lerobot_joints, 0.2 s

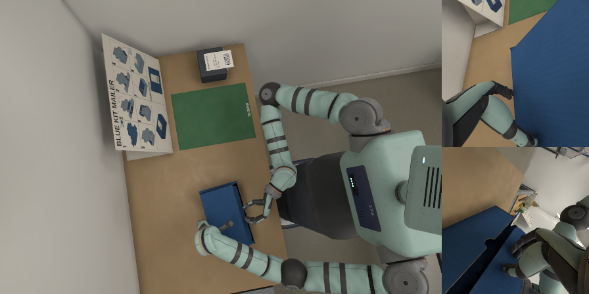R joints 51 44 -80 127 -6 -60 21, 418 -2 122, 95 7 -32, -7 100 1, 21, tips 12 22 104, 18 56 105, 3 55 104. L joints 66 7 -27 52 78 -120 32, 547 43 92, -36 37 -86, -61 61 52, 81, tips 13 6 103, 17 -89 104, 3 -90 105. Torso joints 313. Base. Camera 516 -93 1209, -5 -15 -99, -98 18 2
{"right_j1.pos": 50.8, "right_j2.pos": 43.8, "right_j3.pos": -80.1, "right_j4.pos": 127.3, "right_j5.pos": -6.3, "right_j6.pos": -60.2, "right_j7.pos": 21.2, "right_grip.pos": 26, "right_thumb_x.pos": 12.2, "right_thumb_y.pos": 22.2, "right_thumb_z.pos": 104.5, "right_index_x.pos": 17.6, "right_index_y.pos": 55.8, "right_index_z.pos": 104.6, "right_middle_x.pos": 2.8, "right_middle_y.pos": 55.3, "right_middle_z.pos": 104.4, "left_j1.pos": 66.2, "left_j2.pos": 6.6, "left_j3.pos": -27.2, "left_j4.pos": 52.4, "left_j5.pos": 77.5, "left_j6.pos": -119.8, "left_j7.pos": 31.7, "left_grip.pos": 100, "left_thumb_x.pos": 13.4, "left_thumb_y.pos": 6.1, "left_thumb_z.pos": 102.6, "left_index_x.pos": 17.3, "left_index_y.pos": -88.6, "left_index_z.pos": 104.4, "left_middle_x.pos": 3.5, "left_middle_y.pos": -89.9, "left_middle_z.pos": 105.0, "t1.pos": 312.8, "forward.pos": 0.0, "left.pos": 0.0, "turn_left.pos": 0.0}

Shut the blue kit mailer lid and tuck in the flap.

{"right_j1.pos": 50.9, "right_j2.pos": 43.6, "right_j3.pos": -80.3, "right_j4.pos": 125.8, "right_j5.pos": -7.4, "right_j6.pos": -59.1, "right_j7.pos": 21.1, "right_grip.pos": 27, "right_thumb_x.pos": 12.3, "right_thumb_y.pos": 22.3, "right_thumb_z.pos": 104.5, "right_index_x.pos": 17.6, "right_index_y.pos": 56.4, "right_index_z.pos": 104.5, "right_middle_x.pos": 3.8, "right_middle_y.pos": 57.3, "right_middle_z.pos": 105.4, "left_j1.pos": 64.4, "left_j2.pos": 7.4, "left_j3.pos": -27.1, "left_j4.pos": 55.6, "left_j5.pos": 77.1, "left_j6.pos": -119.1, "left_j7.pos": 32.4, "left_grip.pos": 100, "left_thumb_x.pos": 14.6, "left_thumb_y.pos": 6.1, "left_thumb_z.pos": 102.7, "left_index_x.pos": 17.9, "left_index_y.pos": -89.1, "left_index_z.pos": 103.9, "left_middle_x.pos": 3.2, "left_middle_y.pos": -89.2, "left_middle_z.pos": 104.7, "t1.pos": 312.8, "forward.pos": 0.0, "left.pos": -0.1, "turn_left.pos": 0.0}
